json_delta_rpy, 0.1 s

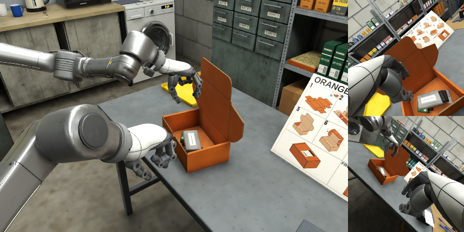R 505 -395 258, 19 6 -98, 93 31 20, 26, tips 15 30 134, 25 71 136, 7 72 135, -11 44 72. L 750 -108 217, 19 -3 -98, -96 19 -19, 42, tips 14 -22 134, 25 -79 135, 7 -79 136, -11 -43 71. Base. Camera 352 -799 667, 38 75 -55, 89 -46 -3

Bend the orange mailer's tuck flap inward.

{"left": {"position": {"x": 2.6, "y": -0.5, "z": 13.4}, "rotation": {"roll": -0.9, "pitch": -3.8, "yaw": 0.8}, "grip": 0.35, "thumb": {"thumb_x": 0.5, "thumb_y": -3.2, "thumb_z": 0.0}}}
